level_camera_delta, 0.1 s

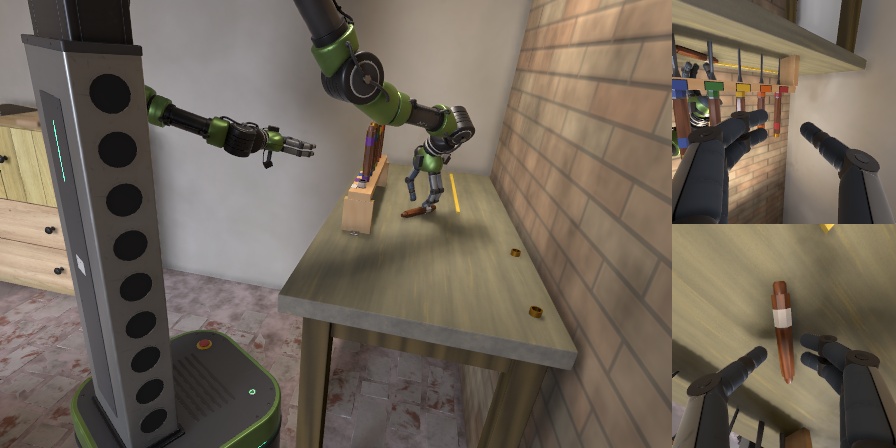R 276 373 1096, -1 100 0, 62 0 -79, 36, tips 0 -27 145, 12 26 146, -12 26 146. L -66 280 1237, 90 19 39, -39 -4 92, 35, tips 0 27 146, 12 -26 146, -12 -25 147. Base. Camera 1181, 3 39 92, 100 -8 0

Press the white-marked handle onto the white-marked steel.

R500513500500500500499t500500500i500500500m500500500 L500500500500500500501t500500500i500500500m500500500 B500500500
